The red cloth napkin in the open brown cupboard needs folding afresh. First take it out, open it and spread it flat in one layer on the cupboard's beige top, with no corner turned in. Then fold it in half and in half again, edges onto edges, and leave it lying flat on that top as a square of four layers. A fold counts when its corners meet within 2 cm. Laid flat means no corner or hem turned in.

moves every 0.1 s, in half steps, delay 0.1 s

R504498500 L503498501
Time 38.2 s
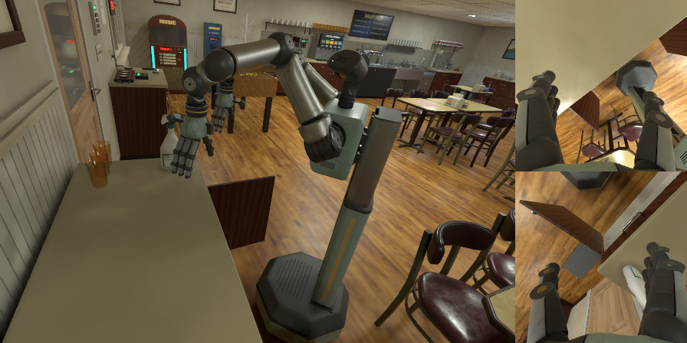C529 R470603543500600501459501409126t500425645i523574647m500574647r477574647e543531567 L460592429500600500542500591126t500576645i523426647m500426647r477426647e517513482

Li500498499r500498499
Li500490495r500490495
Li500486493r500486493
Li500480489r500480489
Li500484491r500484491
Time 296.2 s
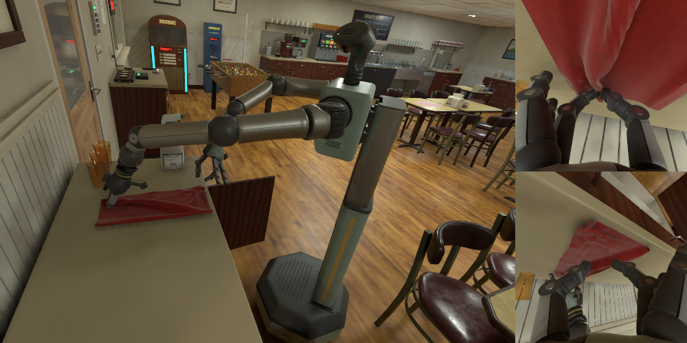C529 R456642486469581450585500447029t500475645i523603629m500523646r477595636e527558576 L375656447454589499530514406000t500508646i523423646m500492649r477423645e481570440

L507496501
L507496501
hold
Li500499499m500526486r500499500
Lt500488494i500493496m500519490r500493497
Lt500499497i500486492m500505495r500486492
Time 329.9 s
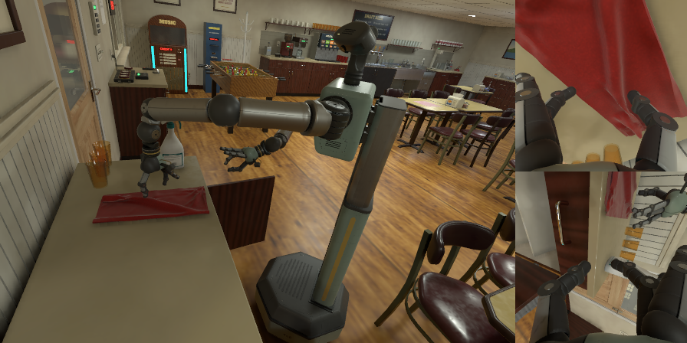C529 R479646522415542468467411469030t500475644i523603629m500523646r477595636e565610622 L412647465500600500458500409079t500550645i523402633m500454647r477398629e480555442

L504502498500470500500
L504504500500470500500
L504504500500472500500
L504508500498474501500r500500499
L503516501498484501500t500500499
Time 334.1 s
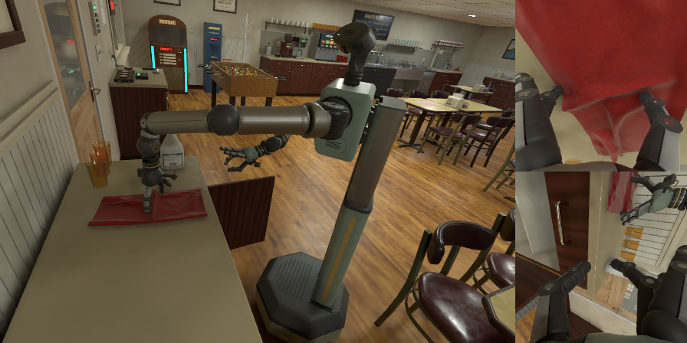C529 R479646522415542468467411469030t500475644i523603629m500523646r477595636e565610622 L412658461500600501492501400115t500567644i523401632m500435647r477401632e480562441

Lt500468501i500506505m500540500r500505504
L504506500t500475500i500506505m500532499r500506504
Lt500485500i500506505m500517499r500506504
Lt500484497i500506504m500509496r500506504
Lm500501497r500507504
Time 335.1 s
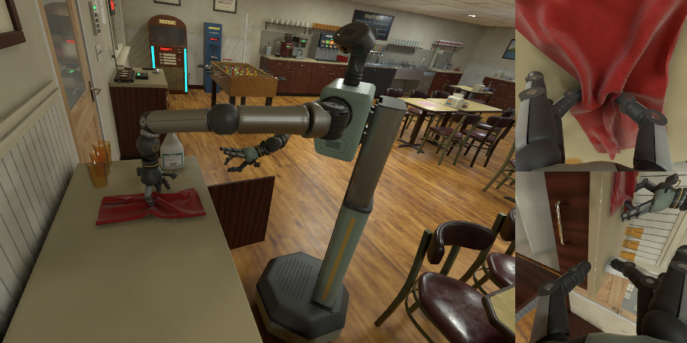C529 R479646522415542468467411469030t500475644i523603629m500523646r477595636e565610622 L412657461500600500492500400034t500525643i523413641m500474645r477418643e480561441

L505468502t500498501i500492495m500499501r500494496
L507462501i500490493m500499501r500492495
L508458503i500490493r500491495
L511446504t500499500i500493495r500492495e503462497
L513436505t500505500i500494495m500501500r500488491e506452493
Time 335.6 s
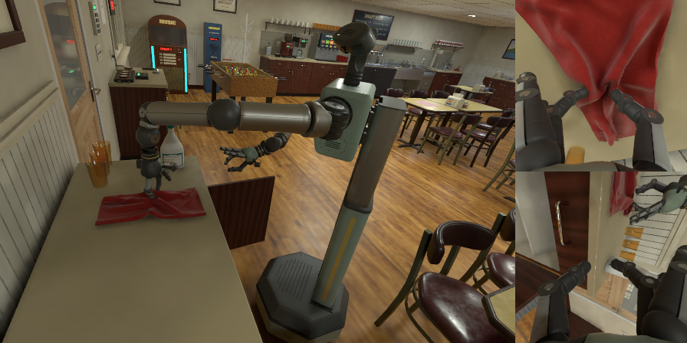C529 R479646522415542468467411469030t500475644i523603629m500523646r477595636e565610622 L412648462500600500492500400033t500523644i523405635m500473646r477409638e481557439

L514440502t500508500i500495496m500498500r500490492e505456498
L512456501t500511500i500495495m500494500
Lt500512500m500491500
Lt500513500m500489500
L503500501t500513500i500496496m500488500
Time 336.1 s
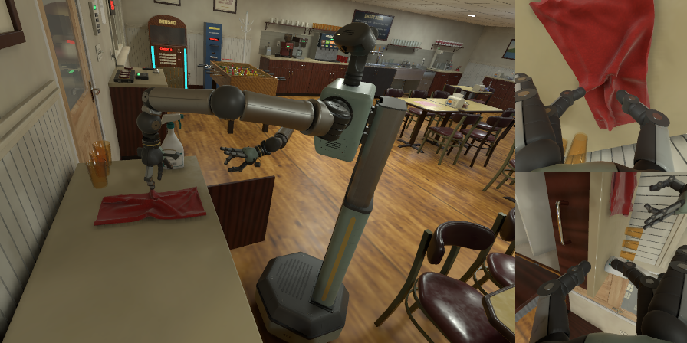C529 R479646522415542468467411469030t500475644i523603629m500523646r477595636e565610622 L414637462500600500492500400049t500534645i523401632m500467646r477398630e482548437

L503496501t500513500i500496496m500488500
Lt500513500i500496496m500487500
Lt500513500m500488500
Lt500513500m500488500
Lt500514500m500488500
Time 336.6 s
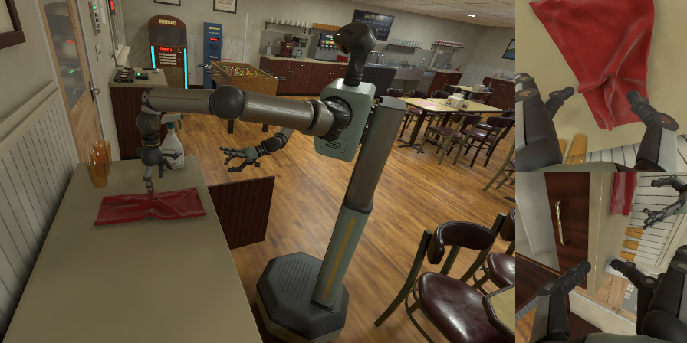C529 R479646522415542468467411469030t500475644i523603629m500523646r477595636e565610622 L414637462500600500492500400084t500551645i523402633m500449647r477398630e482548437

Lt500513500i500496496m500489500
Lt500509500m500493500
hold
Lt500502500
Li500496496
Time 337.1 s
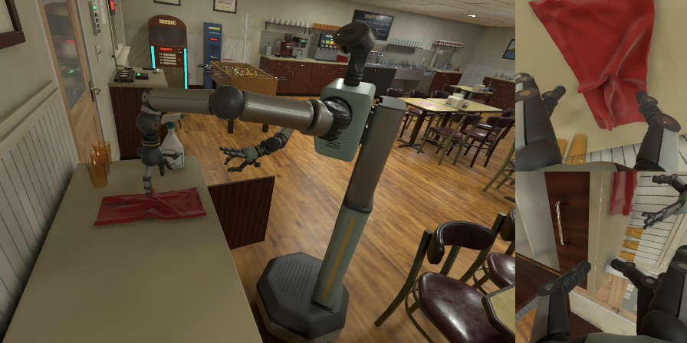C529 R479646522415542468467411469030t500475644i523603629m500523646r477595636e565610622 L414637462500600500492500400109t500564645i523402633m500438647r477398630e482548437

R500498496503498501500t500497500m500504500 L502498499
R493496484505492502500t500493500m500507500 L495502498500498504500
R483494468510486502500t500490500m500511500 L485504496501496506500i500494494
R476492456515480504500t500488500m500512500 L478506490501496506500
R472490451518476505500t500490500m500510500e455478474 L471508489500494509500t500499500
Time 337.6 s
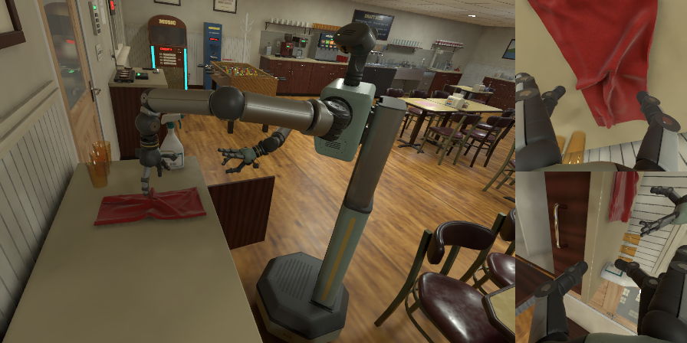C529 R477645517417543464471412462043t500469645i523603629m500530646r477595636e562610620 L411638461497600501494500400110t500565645i523402633m500438647r477398630e482548437

R471490450518476505500e454474470 L466510487500494511500i500496496
R470490448518476505500e454476466 L465512485500494511500
R472490447517476503500e455476463 L466512487500494511500
R473490449517476503500e457474462 L464510488499494512500
R471490450518476505500e457472458 L464510488499492512500
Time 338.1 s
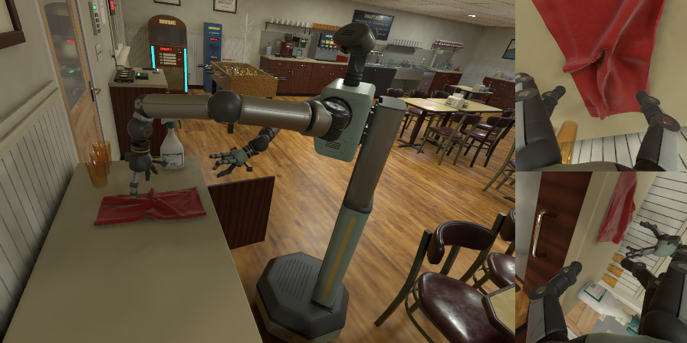C529 R468643502424546454486419443059t500461645i523603629m500538646r477595636e551604612 L401641457489599501500500400109t500564645i523401633m500438647r477398629e481552440

R471490450518476505500e458472455 L466510487500492511500i500496496
R470490448518476505500e459470453 L473512488500494509500
R472490447518476505500e461468447 L479512492500496509500
R473490449517476503500e463466447 L487512495501496506500
R473488449517476503500e465468441 L494512496500498504500i500496496
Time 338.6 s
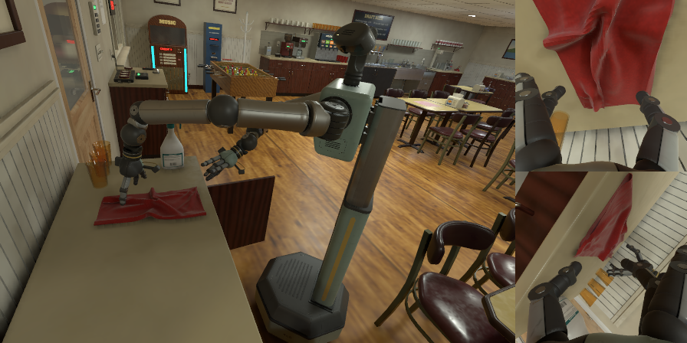C529 R460641487433551446504430429059t500461645i523603629m500538646r477595636e540596599 L392645454481598499505500400109t500564645i523402633m500438647r477398629e479557445

R470488448518476505500e465462437 L497514499
R472492451516478506500 L500514500
R475498463513482505500 L503514501
R480508474510488502500 L505514502i500496496
R481514482 L507514501
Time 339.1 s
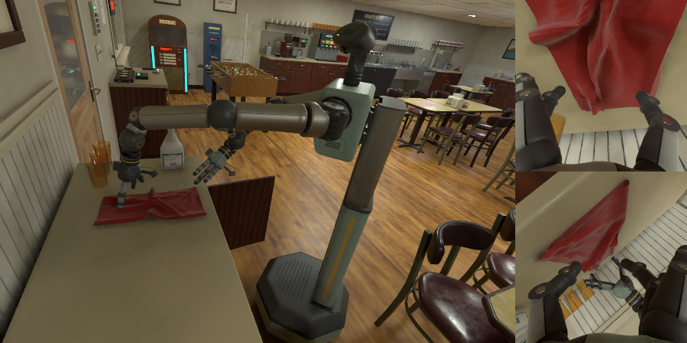C529 R452641475442557441522441422059t500461645i523603629m500538646r477595636e532587584 L390650453480598499506500400109t500564645i523402633m500438647r477398629e479560448

R484520488 L507514501
R483524492 L507516501
R484526494 L507516501i500496496
R485524496 L506514499
R488520497 L506510499
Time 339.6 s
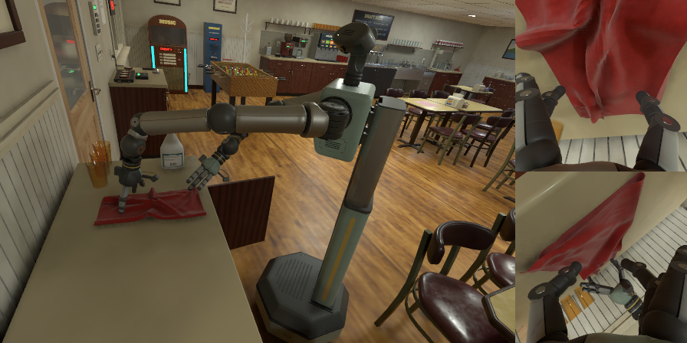C529 R446647471443557441522442422059t500461645i523603629m500538646r477595636e531589576 L390655453479598499506500400109t500564645i523402634m500438647r477398629e478564449

hold
Li500496496
hold
hold
R503498501
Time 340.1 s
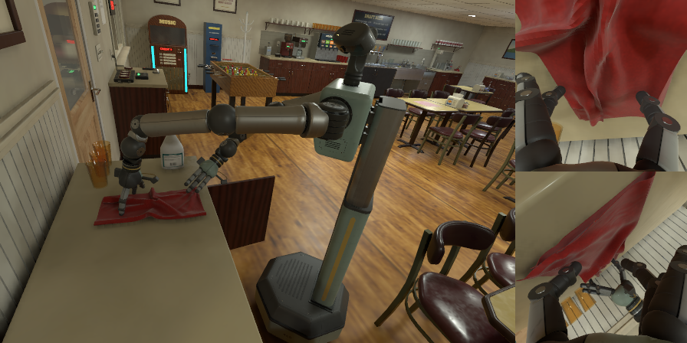C529 R445649471443557441522442422059t500461645i523603629m500538646r477595636e531590573 L390656453479598499506500400109t500564645i523403634m500438647r477398629e478565450

Li500496497
hold
hold
L510496502i500496496
hold
Li500496497
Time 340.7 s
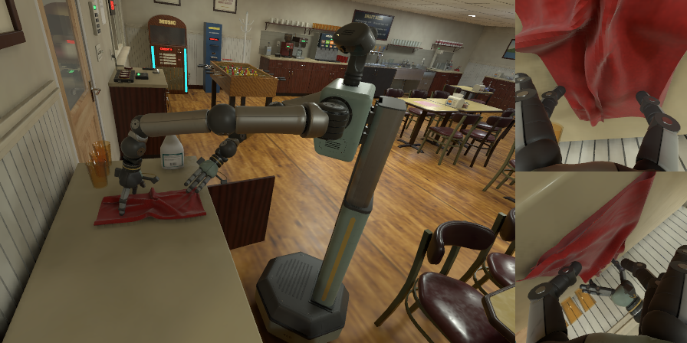C529 R445649471443557441522442422059t500461645i523603629m500538646r477595636e531590573 L390656454479598499506500400109t500564645i523400632m500438647r477398629e478565450

hold
hold
L507498501
L507500501
L507502501
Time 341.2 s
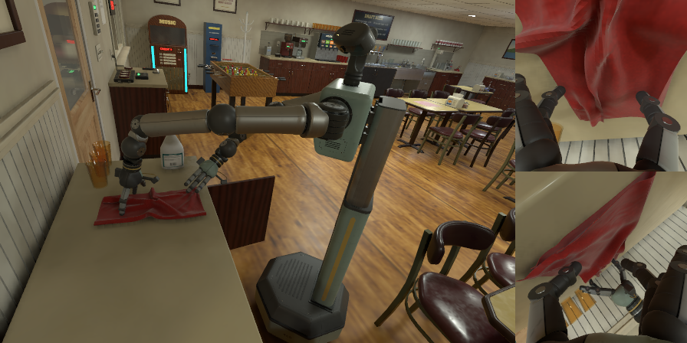C529 R445649471443557441522442422059t500461645i523603629m500538646r477595636e531590573 L390656454479598499506500400109t500564645i523397629m500438647r477398629e479564449

L506502499
L506502499
L507502501
L507502501
hold
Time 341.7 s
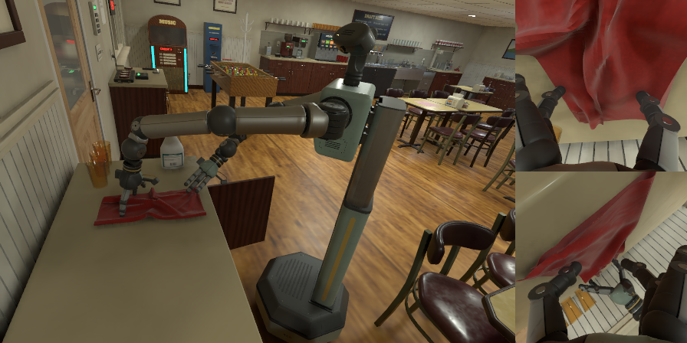C529 R445649471443557441522442422059t500461645i523603629m500538646r477595636e531590573 L390658453479598499506500400109t500564645i523397629m500438647r477398629e479565450

hold
hold
hold
L507500501t500501500
L507502501
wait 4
R503500501
R503502501
R503502501
R503502501
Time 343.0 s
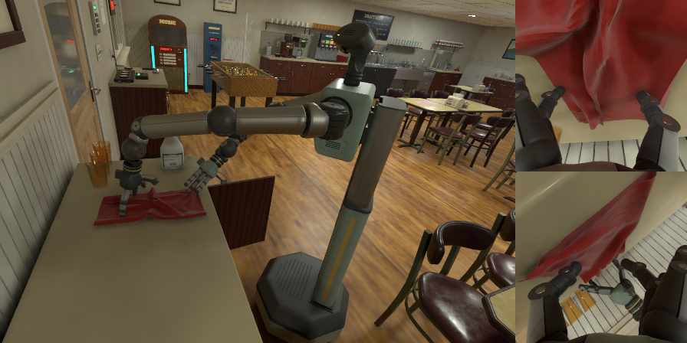C529 R445650471443557441522442422059t500461645i523603629m500538646r477595636e532590573 L390658453479598499506500400110t500565645i523397629m500437647r477398629e478566450

hold
R503500501
hold
hold
Lm500499500
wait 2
R503500501 Lt500499500
R503502501
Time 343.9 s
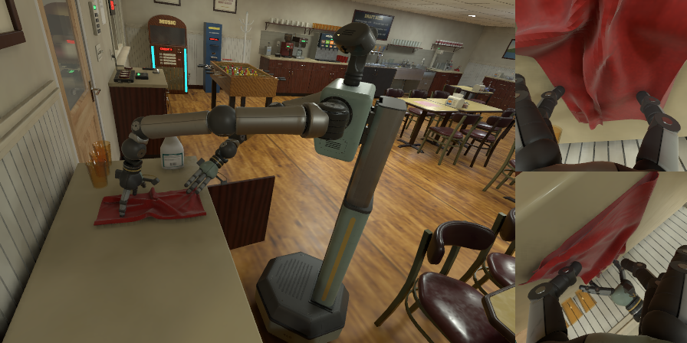C529 R445651471443557441522442422059t500461645i523603629m500538646r477595636e532591572 L390658453479598499506500400111t500565645i523397629m500437647r477398629e478566450

R503502501
R503502501
Lm500501500
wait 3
R503500501 L507502501
Lm500501500
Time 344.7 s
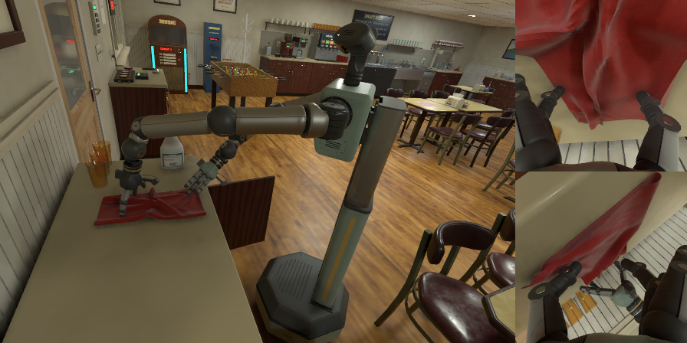C529 R445652471443557441522442422059t500461645i523603629m500538646r477595636e532591572 L390658453479598499506500400111t500565645i523397629m500437646r477398629e478566450

R503502501
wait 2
Rt500499501
R503502501 Lm500502500
Lt500500501
L507504501m500502501
Rt500497500 Lm500501501
hold
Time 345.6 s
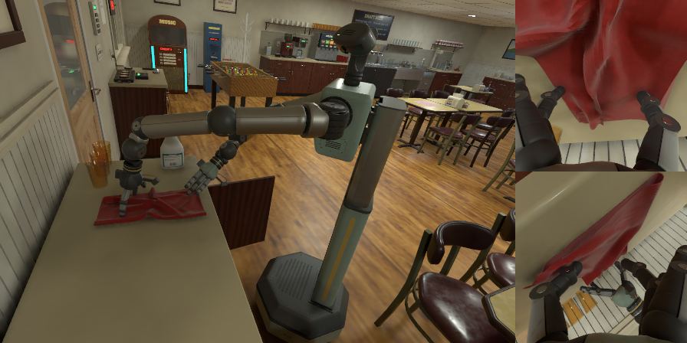C529 R445652471443557442522442422058t500462645i523603629m500538646r477595636e532591572 L390658454479598499506500400110t500565645i523397629m500438646r477398629e478566450

R502500499 Lt500499500
Rt500496500 L506502499
Lt500499500
Lt500499500
R508502503t500496501
R517502503
R521502504 Lt500499500
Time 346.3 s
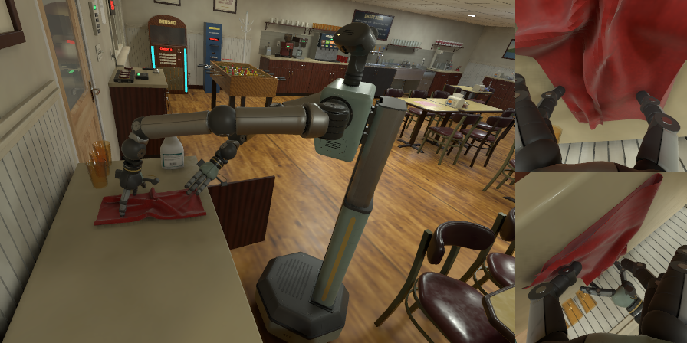C529 R445652471443557441522442422059t500461645i523603629m500538646r477595636e532591572 L390658453479598499506500400110t500565645i523397629m500437647r477398629e478566451

R522502505
R524502505
R524502505t500496500
R522502505
R521502504
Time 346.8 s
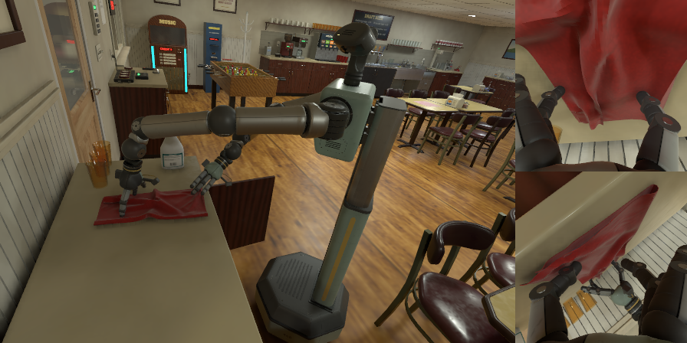C529 R450652472442557441523442422060t500461645i523603629m500538646r477595636e533593577 L390658453479598499506500400110t500565645i523397629m500437647r477398629e478566450

R521502504
R522502505
R517502503
hold
hold
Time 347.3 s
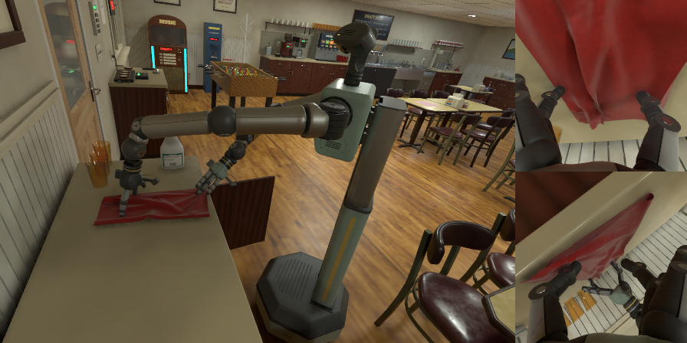C529 R455652473442557441523442422060t500460645i523603629m500538646r477595636e533593580 L390658453479598499506500400110t500565645i523397629m500437647r477398629e478566450

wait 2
R505490502 L507482501
R508478503 L509460500
R509464505t500499500 L512448501500506500500
R513458509t500502500 L521452502499514498500m500499500
R519468522495504498500 L528470503498524496500t500501500
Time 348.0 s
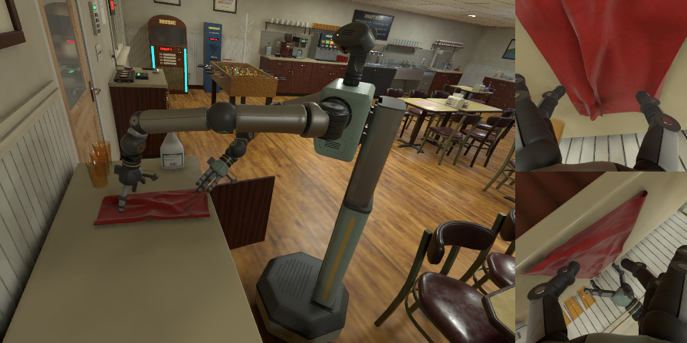C529 R455648473443557441522442422063t500458645i523603629m500538646r477595636e533592582 L390652454479598499504500400109t500564645i523397629m500438647r477398629e479561447

R523482538489508496500 L530486504498532495500
R527494551487512495500e521514556 L532494503496536495500
R531496559485514496500 L533494505496536495500
R534498561484514494500 L532494503497536493500
R536500561484514494500 L532492503497536493500
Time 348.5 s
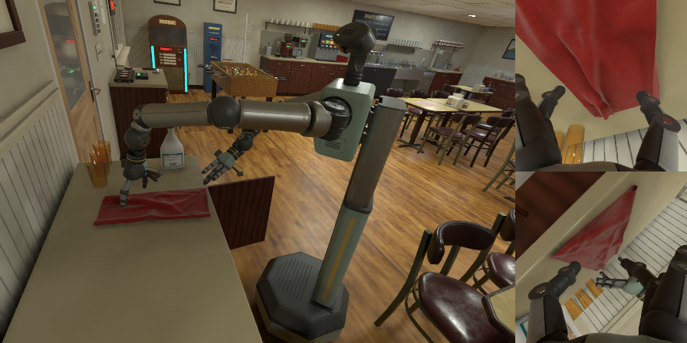C529 R461643484440554441514434426061t500459645i523603629m500538646r477595636e538594596 L397648454484599502475498403110t500565645i523397629m500437647r477398629e481555439

R533500564484516494500 L532492503496536495500
R535500563484516494500e541518558 L532494503498536495500
R534500561485514496500e543514557 L530494504498536495500
R533500560485514496500e546514554 L531494506498534495500
R532500562484514494500 L532492503496534495500e501500497
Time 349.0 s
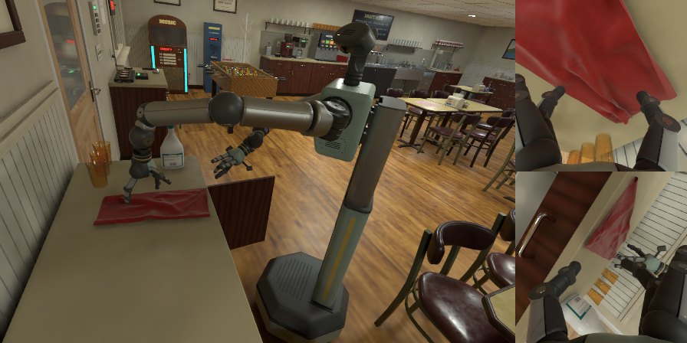C529 R470643501435549443500424435061t500459645i523603629m500538646r477595636e549600613 L405646455490599503444497417111t500565645i523397629m500437647r477398629e482551435

R533498564484514494500 L532494503496536495500e500500500
R534498561485514496500 L533494505497536493500
R533500558485514496500 L531492506498536495500
R530500552487514495500 L530494504496536495500e500500500
R525500546489512496500 L528496503496532495500e499502503
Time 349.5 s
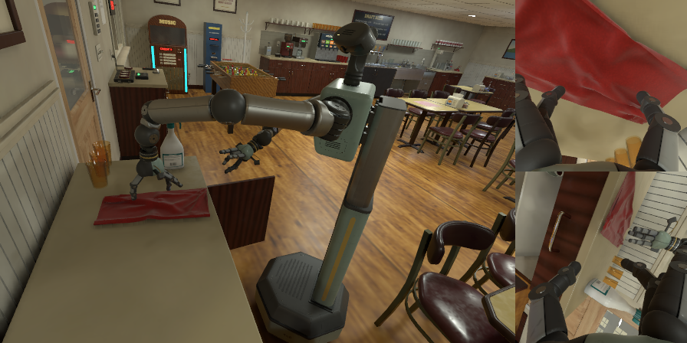C529 R478643517430545445488416448061t500459645i523603629m500538646r477595636e564603627 L413645456496600502420498440111t500565645i523397629m500437647r477398629e483549433

R519500533492508497500 L523496503498524495500e498502505
R513498525493506499500 L517496503498518496500e497500508
R508498514 L510496502499510498500
hold
hold
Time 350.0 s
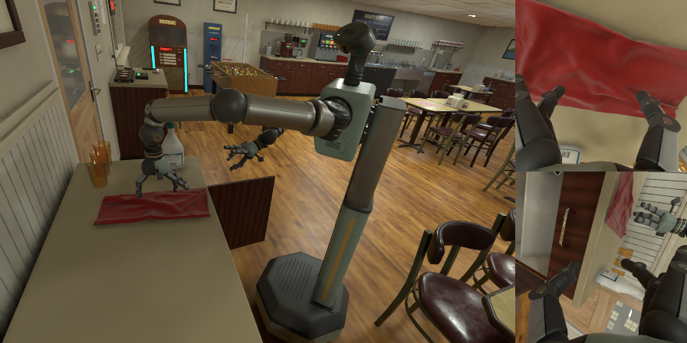C529 R482643525427543447482413455061t500459645i523603629m500538646r477595636e572604632 L417645457500600500409500458111t500565645i523397629m500437647r477398629e484549432

hold
hold
hold
L501498502
hold
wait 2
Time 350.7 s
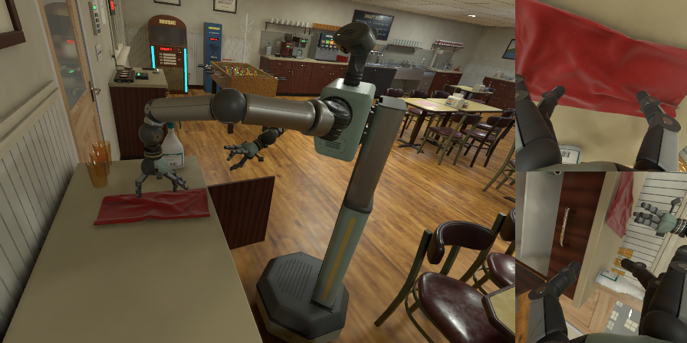C529 R482644525427543447482413455061t500459645i523603629m500538646r477595636e572604632 L417645457500600500409500458111t500565645i523397629m500437647r477398629e484549432

Lt500502499m500498499
Lt500512496i500501500m500487496
Lt500525489m500473490r500500499
Lt500533483m500467485
Lt500527484m500475487
Lm500483489
Lt500510492
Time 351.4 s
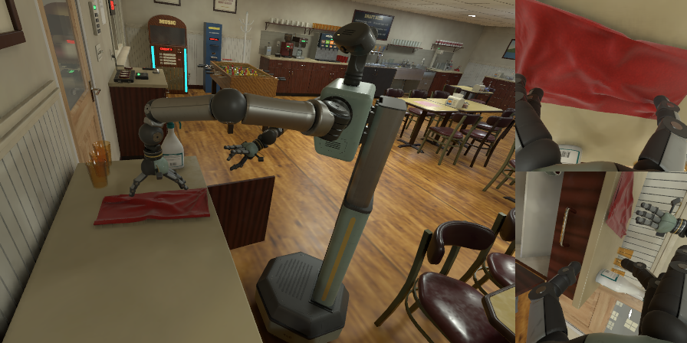C529 R482644525427543447482413455061t500459645i523603629m500538646r477595636e572604632 L417645457500600500409500458126t500592633i523398629m500406635r477398629e484549432

hold
hold
L503520501
L503544501t500501499
L503554501
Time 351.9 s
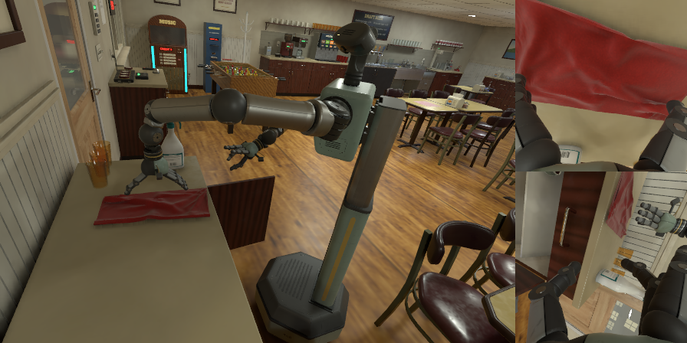C529 R482644525427543447482413455061t500459645i523603629m500538646r477595636e572604632 L417646457500600500409500458126t500602625i523398629m500398629r477398629e483550432

L501546502
L503540501e493532510
L503530501e497532512
L504516500
hold
